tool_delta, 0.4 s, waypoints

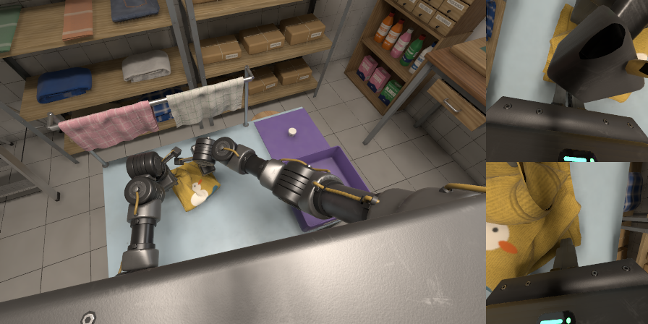R -168 770 434, -25 92 31, -43 -39 82, 0. L -258 736 357, 7 96 28, 56 20 -80, 6. Base. Head -12 60. Camera 788, 0 87 50, 100 0 0

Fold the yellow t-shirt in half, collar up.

R499498503500500500500 L503499509501501505494 B500500500 E499500
